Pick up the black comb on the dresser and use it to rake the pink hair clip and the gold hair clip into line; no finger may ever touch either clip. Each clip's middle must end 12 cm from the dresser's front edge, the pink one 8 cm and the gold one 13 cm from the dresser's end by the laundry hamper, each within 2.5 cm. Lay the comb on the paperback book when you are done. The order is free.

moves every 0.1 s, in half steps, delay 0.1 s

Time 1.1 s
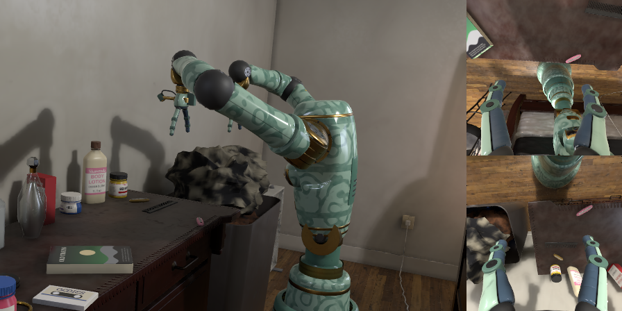C510 R507552672500600500467500406083t500451596i500549597e552520715 L471549607500600500533500594083t500550596i500451597e494518549

R502498500 L502498500
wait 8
L502500500500498500500t500499500i500501500
L499504510500490500500t500491499i500511497
L494510524500480500500t500488496i500512496
L487516541500466500500t500488494i500512493
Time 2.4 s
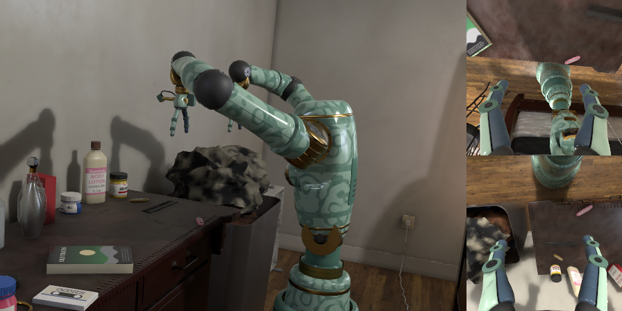C510 R507552672500600500467500406083t500451596i500549597e552520715 L471550608500600500528500596077t500545597i500457597e494518550

L482522555500454500500t500491492i500512490
L478526566500444502500t500494493i500509491
L477528570500440502500t500496495i500504496
L477530572500440500500t500497496i500502497
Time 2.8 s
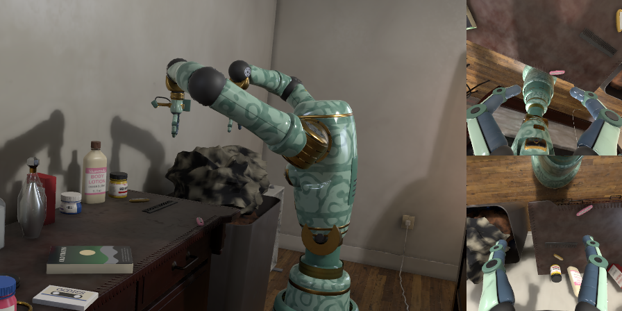C510 R507552672500600500467500406083t500450596i500549597e552520715 L466555621500600500492500600050t500533588i500472586e490517560

L475530572500438500500t500497497i500501499e487502579
L475528570500438502500t500497498
L477528570500440500500t500498501i500504499
L477530570502440500500t500498500i500499500
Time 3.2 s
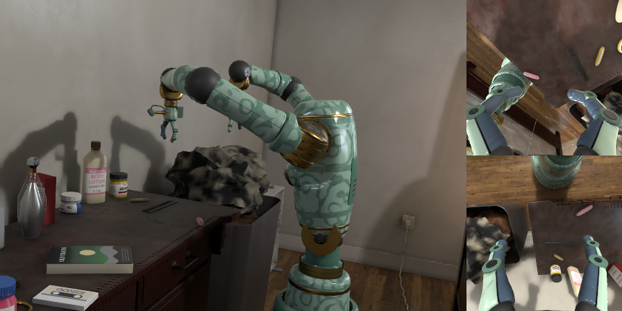C510 R507552672500600500467500406083t500450596i500549597e552520715 L460562637500600499448501585046t500529584i500473585e487517577

L477530570502440502500t500499500i500499500
L476528566500442502500
L480524560500448500500
L485518545500460500500
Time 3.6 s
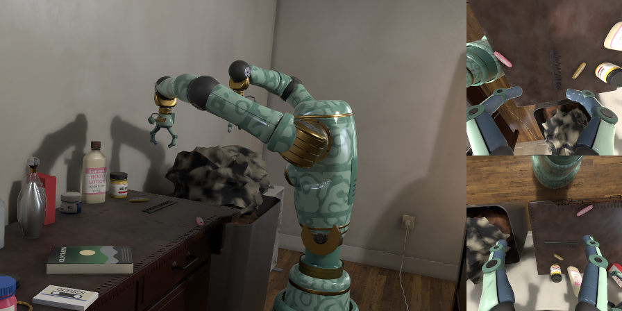C510 R507552673500600500467500406083t500450596i500549597e552520715 L455568652500600500416500555045t500528585i500473585e487523595

L492512529500472500500
L497504510
L500500500
hold
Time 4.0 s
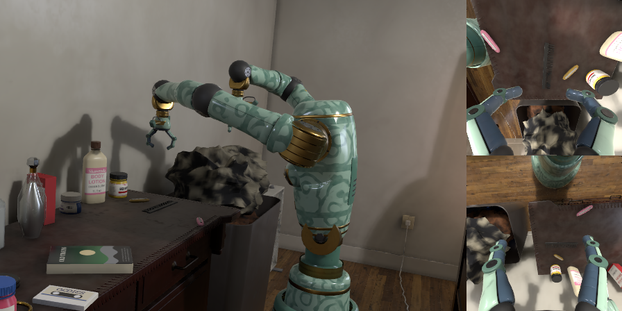C510 R507552673500600500467500406083t500450596i500549597e552520715 L453571658500600500408500540045t500528585i500473585e489528606

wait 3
L504498494
L505496492
hold
hold
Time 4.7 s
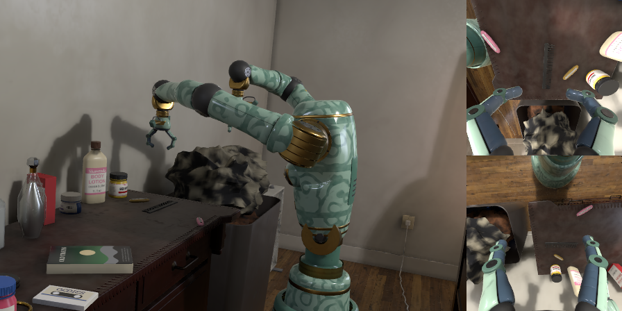C510 R507552673500600500467500406083t500450596i500549597e552520715 L453571658500600500408500540045t500528585i500473585e489527605

L504500498500498500500
hold
R502502496 L502502496
R502510496e484532505 L502510496e496518502
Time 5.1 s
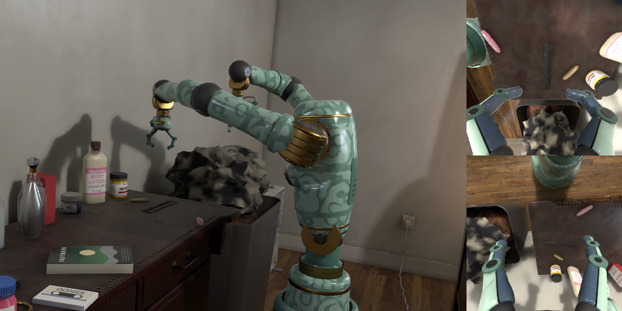C510 R507552673500600500467500406083t500450596i500549597e552520715 L453571658500600500408500539045t500528585i500473585e489527605

R500524498e476562508 L502524498e492534501
R500538500e474574508 L502540498e490548499
R500548498e476578508 L502548496e488552497
R502550496500500500500e476576506 L502550496e488554497
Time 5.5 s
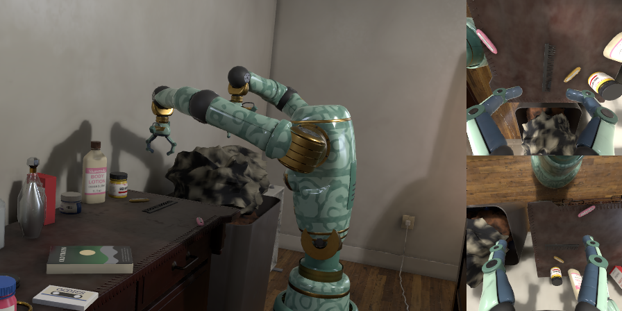C510 R507557673501600500467500406083t500450596i500549597e549531716 L453576658500600500408501539045t500528585i500473585e487533604

R502546496e480570503 L502546496e488554497
R502544498e480566503 L502544498e488554499
R502536498e484556503 L502536496e490544499
R502532498e484550501 L504534496e492540499
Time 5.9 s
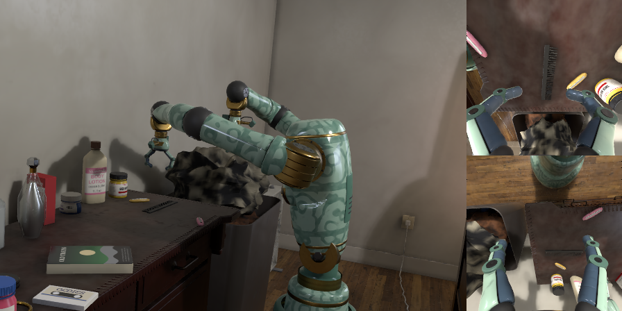C510 R507568673501600500467500406083t500450596i500549597e545546718 L453587658500600500408500539045t500528585i500473585e485544603

R502536498e482556501 L504536498e490548501
R502542498e480564501 L502542498e488552499
R502536498e482554501 L502536496e490544499
R502536496e482554501 L504534496e490546499
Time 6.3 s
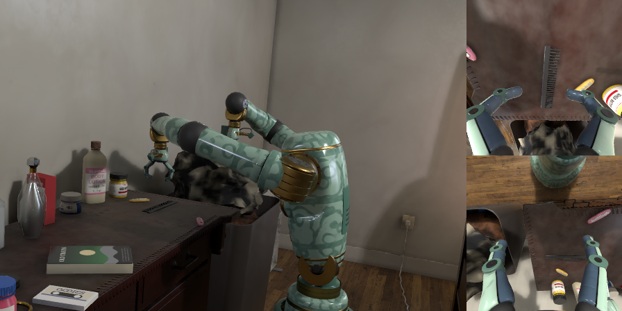C510 R507577673501600500467500405083t500450596i500549597e542559718 L453596658500600500408500539045t500528585i500473585e482553601

R504534496e480558499 L504534498e488550499
R504526498e484546499 L502524498e490544501
Re492522503 Le494526502
hold
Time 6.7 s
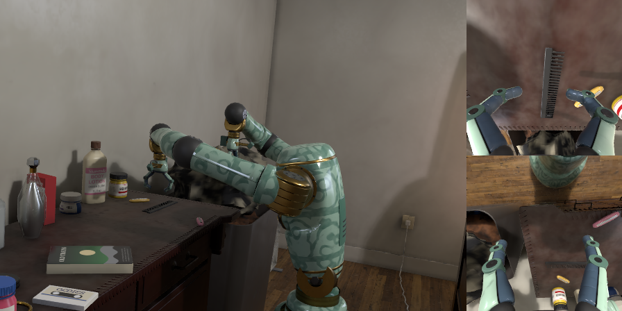C510 R507584673501600500467500405083t500450596i500549597e539569719 L453603658500600500408500539045t500528585i500473585e480562600

L504498496
hold
hold
L498516502
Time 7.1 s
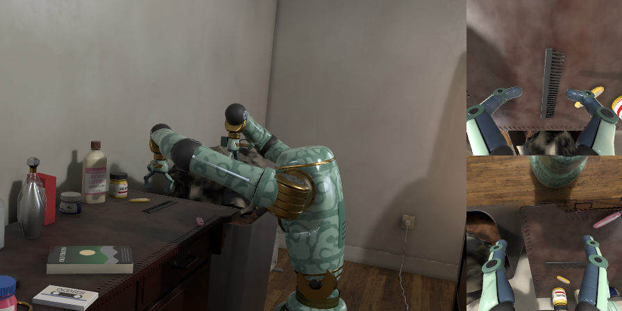C510 R507584672501600500467500405083t500450596i500549597e538570719 L453603658500600500408500539045t500528585i500473585e479563600

L493532509
L489548513
L489556513
L493550509
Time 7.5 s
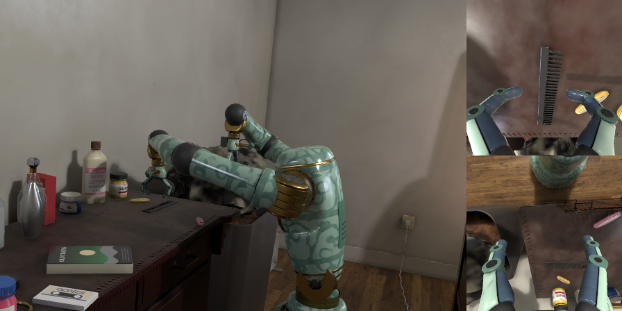C510 R507584673501600500467500405083t500450596i500549597e538570719 L451609660500600500408501539045t500528585i500473585e479567603

L498538502
L502528498
L502520496
L502510496
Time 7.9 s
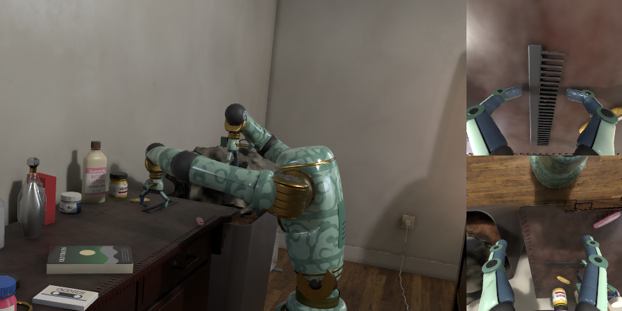C510 R507584673501600500467500405083t500450596i500549597e538570719 L450619661500600500408500539045t500528585i500473585e479572605

hold
Li500499501
L502506498
Lt500493501i500506501
L502504498t500487501i500512501
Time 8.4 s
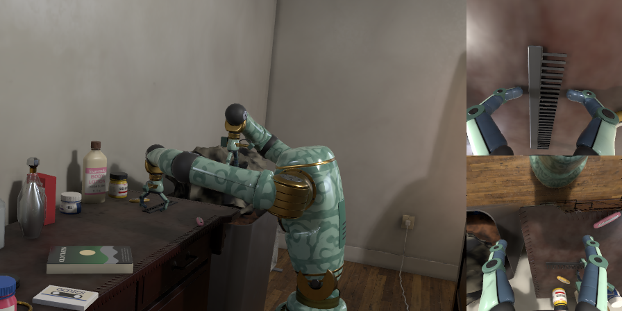C510 R507584673501600500467500405083t500450596i500549597e538570719 L450619661500600500408500539044t500528584i500473584e479572605

hold
L502502498t500491500i500512500
Lt500500501i500501500
Lt500496498i500515493
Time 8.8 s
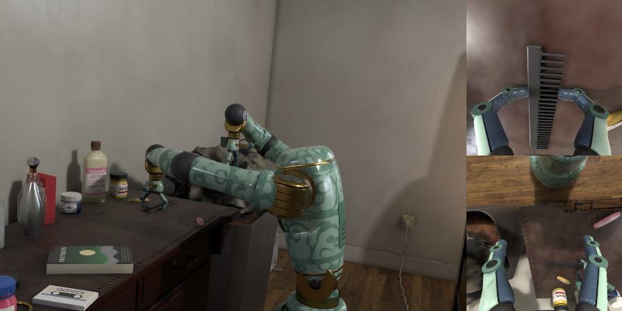C510 R507584673501600500467500405083t500450596i500549597e538570719 L450619661500600500408500539028t500519585i500480585e479572605

Lt500488492i500525481
Lt500482487i500529472
Li500528474
L502494496t500478485i500530472
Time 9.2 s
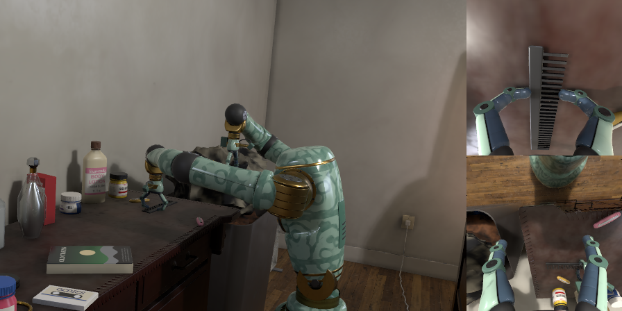C510 R507584673501600500467500405083t500450596i500549597e538570719 L450619661500600500408500539027t500520583i500482584e479572605

L502486496
L502474498t500478483
L506464496t500477481i500529473
L515458487500498500500
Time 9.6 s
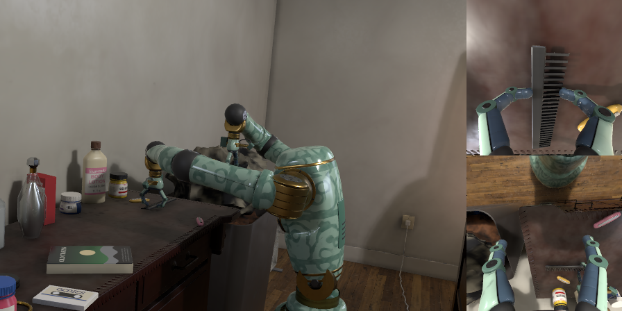C510 R507584673501600500467500405083t500450596i500549597e538570719 L450616661500600500408500539026t500521586i500484584e479571605

L526456476500494500500t500478480i500528475
L538470465500488500500t500478481i500527478
L547486457500486500500t500479482i500526480
L557494450500484500500t500480483i500525482
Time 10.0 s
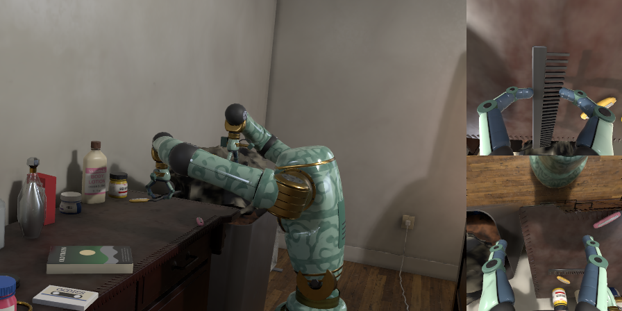C510 R507584673501600500467500405083t500450596i500549597e538570719 L456609656500600500406500533026t500521587i500484584e478566598

L562498446500482500500t500481484i500524483
L566500439498480500500t500482485i500523484
L570500437498478500500i500523484
L576498433500478500500t500483486
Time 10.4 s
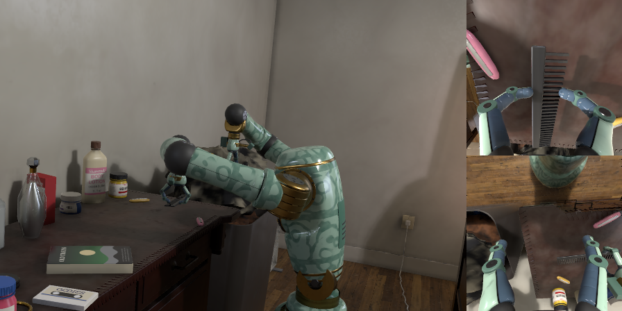C510 R507584672501600500467500405083t500450596i500549597e538570719 L470609643500600499402500520026t500521586i500484585e477562583

L581498430500478500500i500523485
L583498428498476500500t500482486i500523484
L583500428498476498500i500524482e516486443
L576502433498478498500t500482486i500525481
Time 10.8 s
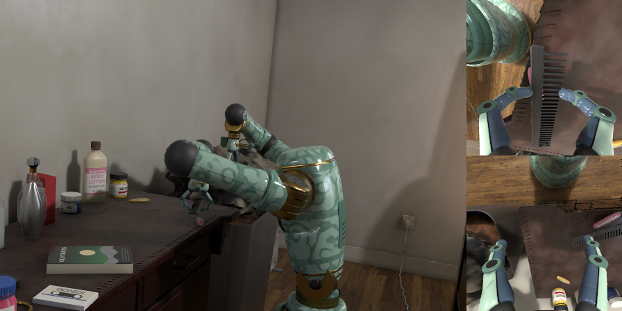C510 R507584672501600500467500405083t500450596i500549597e538570719 L487608628500600498400500502026t500520585i500483585e478560568

L566502443498480500500
L549504457500484500500
L534504472500490500500
L519502485
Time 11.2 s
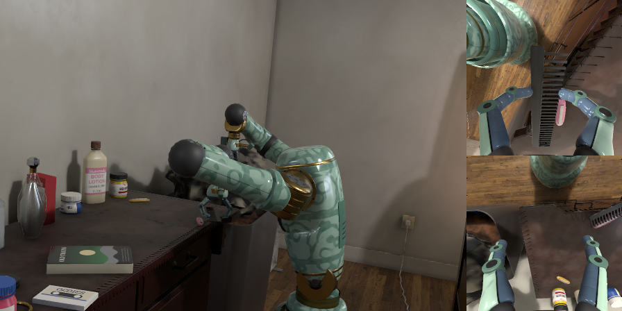C510 R507584672501600500467500405083t500450596i500549597e538570719 L499609617500600498401500489026t500520585i500483585e482558558

hold
L502500500
hold
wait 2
L500498502
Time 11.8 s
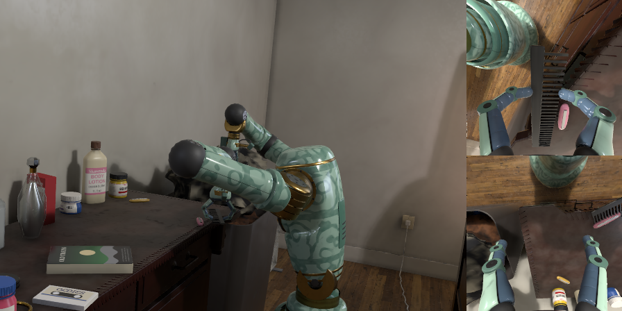C510 R507584672501600500467500405083t500450596i500549597e538570719 L501610616500600498401500488026t500520585i500483585e482558557

hold
hold
L502500500
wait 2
L500512500
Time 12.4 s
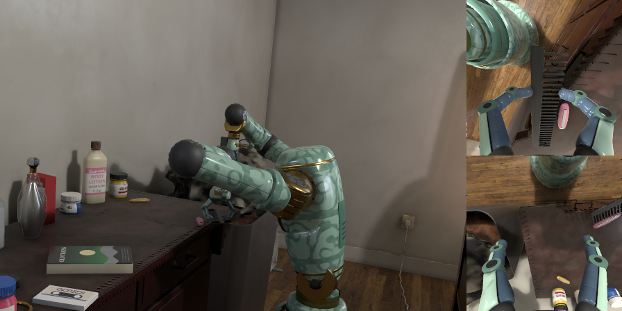C510 R507584672501600500467500405083t500450596i500549597e538570719 L501610616500600497401500488026t500520585i500483585e482558558

L496526500500502500500
L490534499500504500500
L484534497500504500500
L474520496500510500500
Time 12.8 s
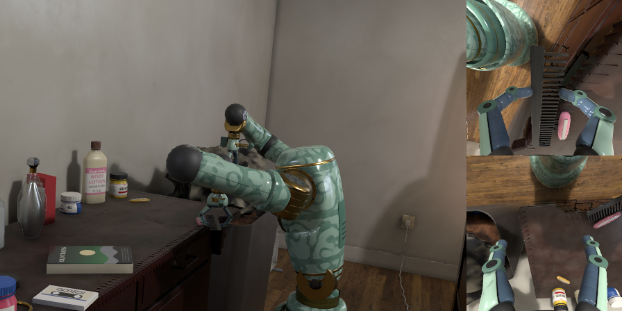C510 R507584672501600500467500405083t500450596i500549597e538570719 L499616616500600497401500490026t500520585i500483585e481561558

L464506496500516500500
L462500497500522500500
L464500496500528500500e503500490
L464498496500532502500e503500490
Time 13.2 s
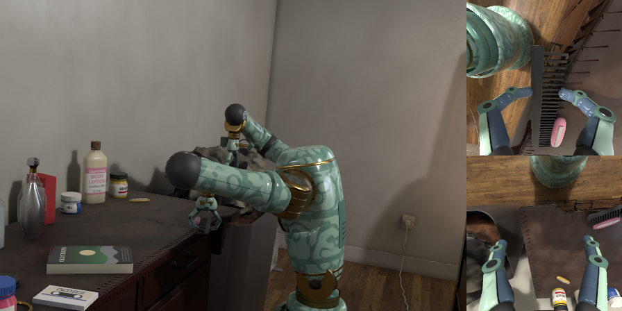C510 R507584672501600500467500405083t500450596i500549597e538570719 L491618616500600497400500504026t500520585i500483585e481564556

L466498496500532502500
L468498498500530500500
L468498500500530500500
L470498502500532500500
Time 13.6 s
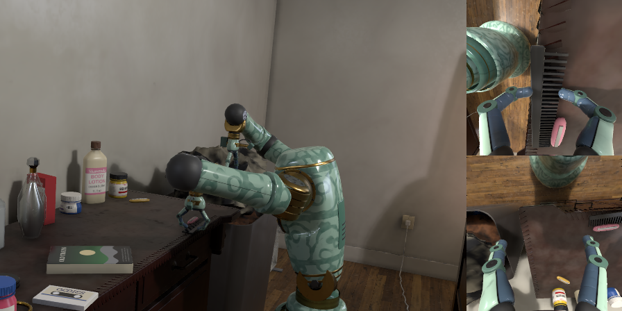C510 R507584672501600500467500405083t500450596i500549597e538570719 L483618615499600498404500527026t500520585i500483585e481565554

L470500504500532500500
L472500506500532500500
L473498510500532500500
L473498512500532502500
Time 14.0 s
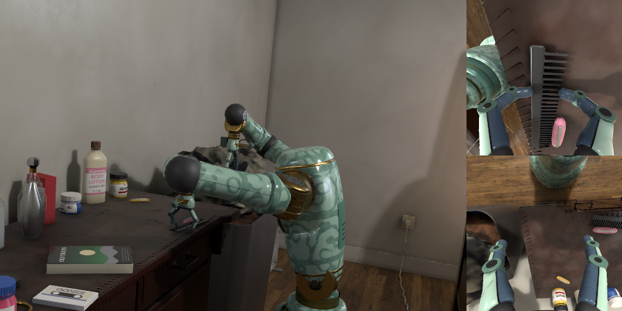C510 R507584672501600500467500405083t500450596i500549597e538570719 L476618617499600498413500550026t500520585i500483585e481567555

L475498512500530502500
L475498512500530500500
L475498514500532500500
L475498516500532500500
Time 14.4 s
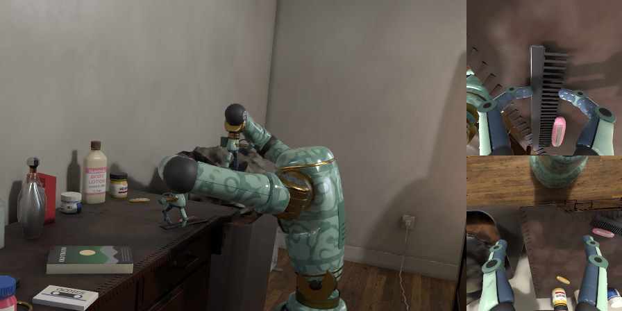C510 R507584672501600500467500405083t500450596i500549597e538570719 L470618619499600498427500569026t500520585i500483585e479567558

L475500516500530500500e493498521
L477500518500530502500
L479498519500532502500
L480498523500532500500
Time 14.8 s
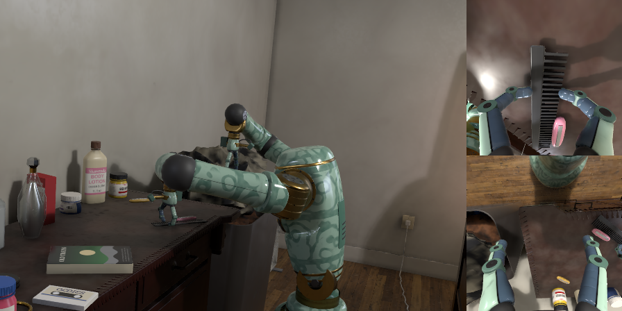C510 R507584672501600500467500405083t500450596i500549597e538570719 L465618623498600498445500584026t500520585i500483585e478567562

L480498525500530500500
L482498527500530500500
L484498529500532500500
L484498531500532500500
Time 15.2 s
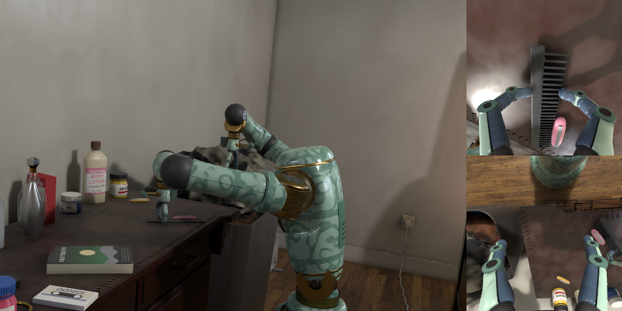C510 R507584672501600500467500405083t500450596i500549597e538570719 L460618629498600499467500594026t500520585i500483585e476568568

L484498533500532500500
L487500539502530502500
L489500543502530502500
L491498549500532500500
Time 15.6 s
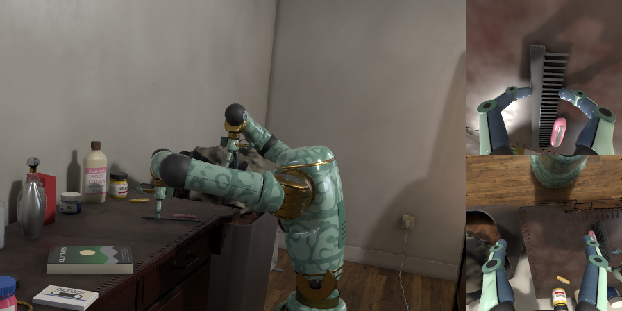C510 R507584672501600500467500405083t500450596i500549597e538570719 L457618638497600500490500600026t500520585i500483585e475569576

L496498554500530500500
L500498560500528500500
L502498562500526500500
L506498564500522500500
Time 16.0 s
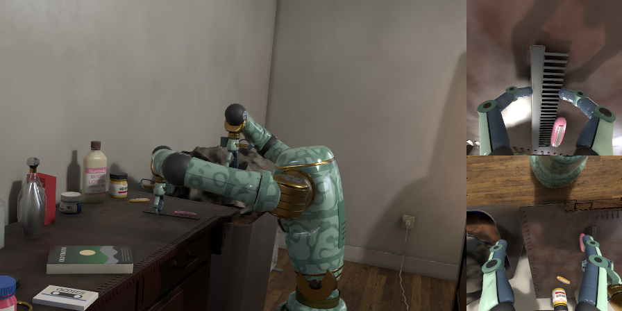C510 R507584672501600500467500405083t500450596i500549597e538570719 L456618650498600500513500599026t500520585i500483585e475570588

L510498563500518502500
L514498561502516502500
L514498561502514500500
L516498561500512500500
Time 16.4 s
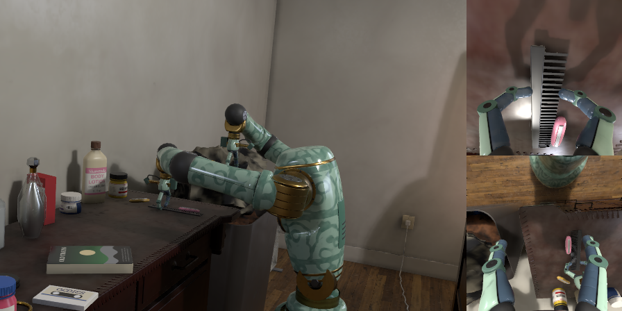C510 R507584673501600500467500405083t500450596i500549597e538570719 L458618665497600501526500596026t500520585i500483585e478572602

L518498559500510500500
L517498547500506500500
L512500533500504500500
R502498496 L507498518
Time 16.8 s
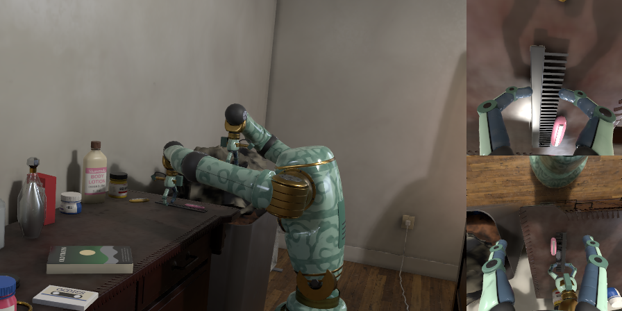C510 R507584673501600500467500405083t500450596i500549597e538570719 L461618677498600501532500595026t500520585i500483585e485573616

L504498504
hold
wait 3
L504498494
hold
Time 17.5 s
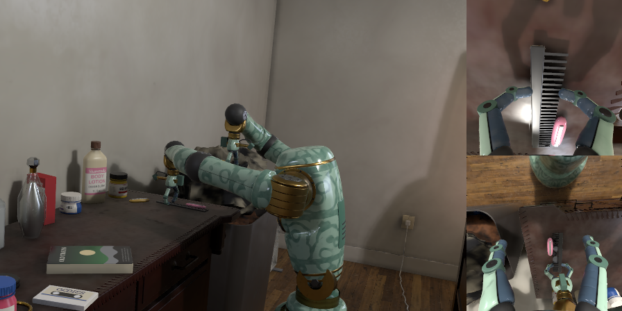C510 R507584672501600500467500405083t500450596i500549597e538570719 L461618678498600501533500594026t500520585i500483585e487574619

hold
L502498496
hold
L502496496
L501482492
L499466490
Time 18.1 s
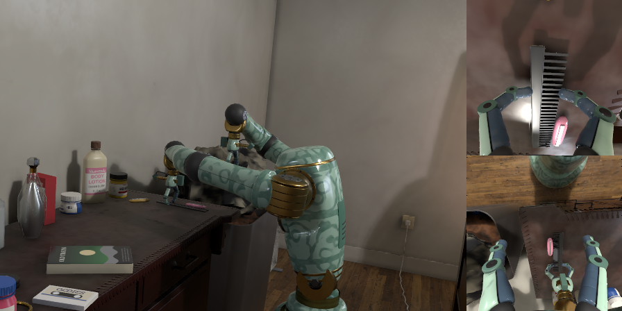C510 R507584672501600500467500405083t500450596i500549597e538570719 L461618678498600501533500594026t500520585i500483585e487574619

L499452486502498500500i500525480
L499444484502494500500
L497454482502486500500
L497470482502476500500
